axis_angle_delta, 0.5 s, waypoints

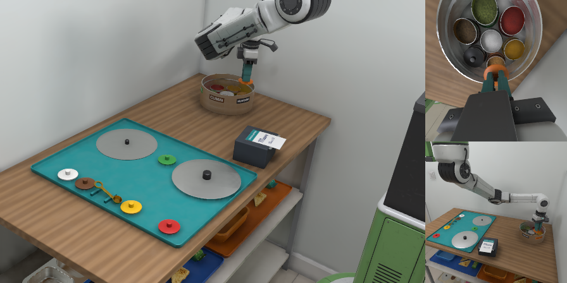R 674 -398 115, 0 0 -100, 63 -78 0, 12. Base. Camera -204 1237 893, 45 -74 -50, -82 -56 10

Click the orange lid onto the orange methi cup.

position: -0.1 0.1 -2.6; gripper: 0.7
base: 0.0 0.0 0.0
